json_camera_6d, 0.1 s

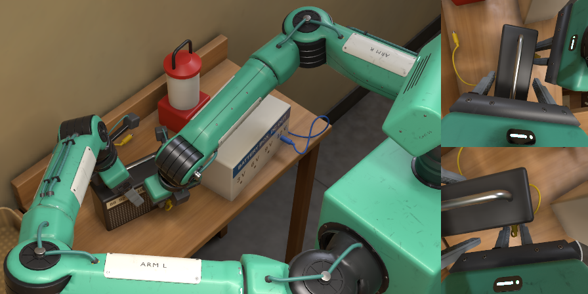R -114 110 1569, -18 41 90, 85 -39 35, 22. L -196 79 1537, 29 48 83, 52 65 -55, 85. Base. Camera 1311, 1 -65 -76
{"right": {"position": [-0.114, 0.110, 1.569], "rotation": [-0.490, -0.826, 0.278, 0.853, -0.389, 0.347], "gripper": 0.022}, "left": {"position": [-0.196, 0.079, 1.537], "rotation": [0.807, -0.588, 0.058, 0.515, 0.653, -0.555], "gripper": 0.085}, "base": [0.000, 0.000, 0.000]}

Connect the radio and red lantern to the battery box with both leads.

{"right": {"position": [-0.114, 0.109, 1.565], "rotation": [-0.490, -0.826, 0.278, 0.854, -0.389, 0.346], "gripper": 0.022}, "left": {"position": [-0.196, 0.077, 1.534], "rotation": [0.807, -0.588, 0.058, 0.516, 0.653, -0.555], "gripper": 0.085}, "base": [0.000, 0.000, 0.000]}
